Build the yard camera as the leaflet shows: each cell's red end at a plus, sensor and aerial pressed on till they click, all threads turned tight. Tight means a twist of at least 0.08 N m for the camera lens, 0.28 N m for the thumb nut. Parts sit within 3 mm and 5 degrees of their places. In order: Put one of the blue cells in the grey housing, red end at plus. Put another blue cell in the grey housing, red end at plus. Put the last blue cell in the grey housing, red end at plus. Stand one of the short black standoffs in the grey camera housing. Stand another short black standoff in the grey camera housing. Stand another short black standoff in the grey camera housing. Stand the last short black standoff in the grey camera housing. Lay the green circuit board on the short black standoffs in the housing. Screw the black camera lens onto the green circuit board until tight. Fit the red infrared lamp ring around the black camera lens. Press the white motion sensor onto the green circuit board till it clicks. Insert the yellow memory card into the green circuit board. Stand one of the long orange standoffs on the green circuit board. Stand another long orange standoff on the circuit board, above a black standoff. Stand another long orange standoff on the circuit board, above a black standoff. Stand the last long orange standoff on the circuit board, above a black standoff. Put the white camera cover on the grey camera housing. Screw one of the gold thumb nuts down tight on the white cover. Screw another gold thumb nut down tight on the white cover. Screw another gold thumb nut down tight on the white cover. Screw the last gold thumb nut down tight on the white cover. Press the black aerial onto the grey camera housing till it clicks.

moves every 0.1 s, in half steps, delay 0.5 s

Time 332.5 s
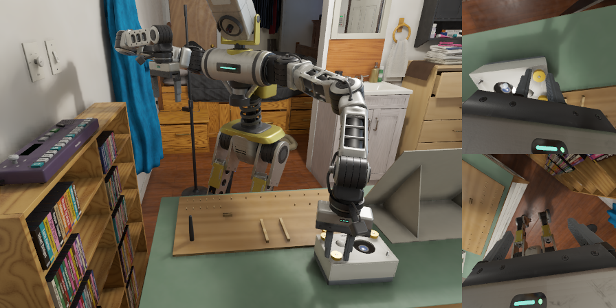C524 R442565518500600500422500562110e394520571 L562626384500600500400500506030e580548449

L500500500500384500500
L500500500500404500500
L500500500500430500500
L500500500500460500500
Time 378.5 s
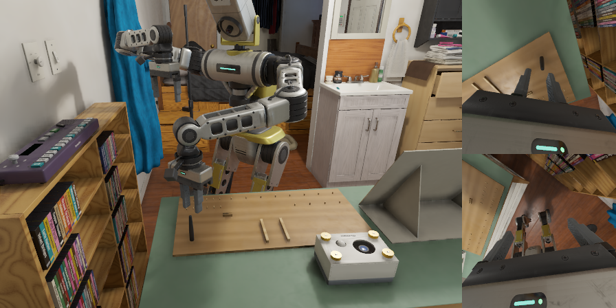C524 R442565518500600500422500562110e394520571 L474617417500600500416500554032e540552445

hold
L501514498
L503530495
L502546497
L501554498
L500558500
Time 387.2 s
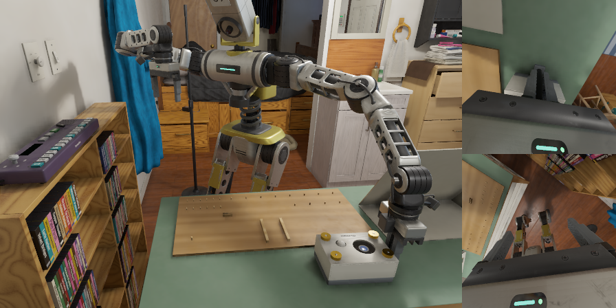C524 R442565519500600500422500562110e394520571 L602637395500600500507500400011e594549457

L500496500
hold
hold
L500498500
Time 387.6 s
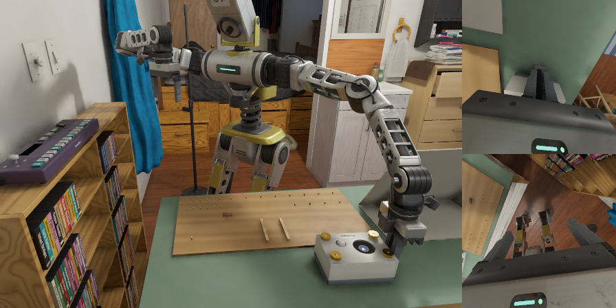C524 R442565518500600500422500562110e394521571 L602637395500600500506500400011e595548458

L500502500500500500511
hold
hold
hold
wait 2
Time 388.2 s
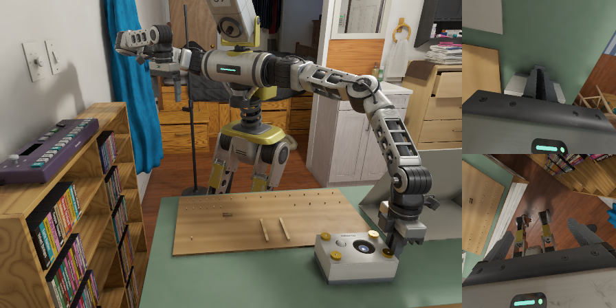C524 R442565518500600500422500562110e394520571 L602637395500600500506500400011e595548458

L500484500
L500464500
L500430500
L497404501502500501503
L483392504
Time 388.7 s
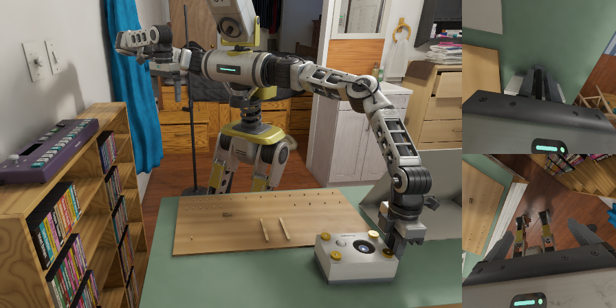C524 R442565518500600500422500562110e394520571 L602637395500600500506500400022e595548458

L464396508500500500507
L430420512
L399446516500500500508
L381464519
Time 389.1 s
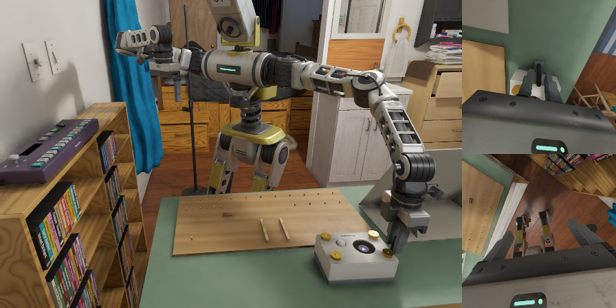C524 R442565518500600500422500562110e394520571 L602623395500600500506500400025e601544463

L378472519500500500507
L383476520
L394478520503500499503
L422482514
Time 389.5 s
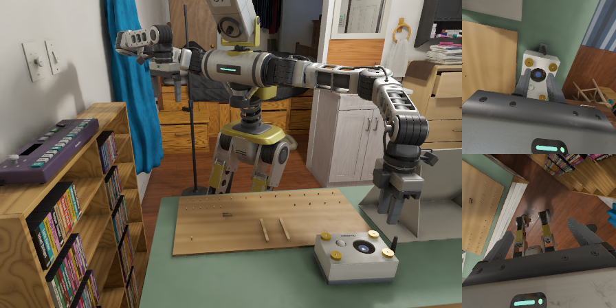C524 R442565518500600500422500562110e394520571 L588606397500600500506500400040e605542467

L451490509
L476496504
hold
hold
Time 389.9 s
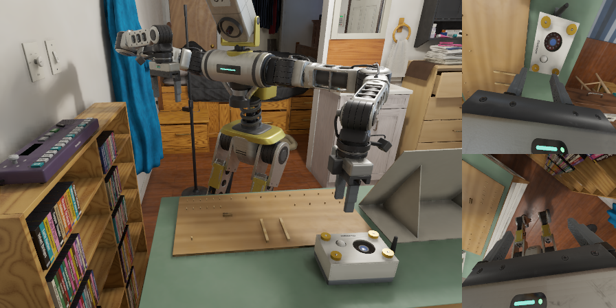C524 R442565518500600500422500562110e394520571 L563600401500600500506500400050e601541462

hold
hold
hold
hold
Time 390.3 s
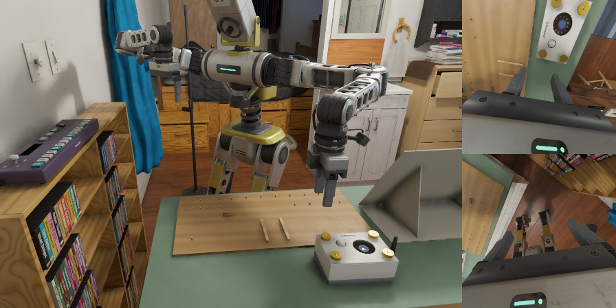C524 R442565518500600500422500562110e394520571 L556599402500600500506500400050e598540460

hold
hold
hold
hold
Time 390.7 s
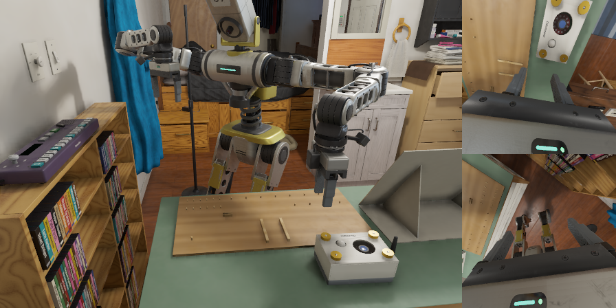C524 R442565518500600500422500562110e394520571 L556599402500600500506500400050e599540460

hold
hold
hold
hold
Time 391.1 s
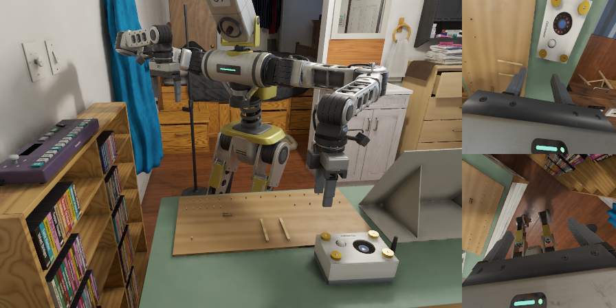C524 R442565518500600500422500562110e394520571 L556599402500600500506500400050e599540460

done
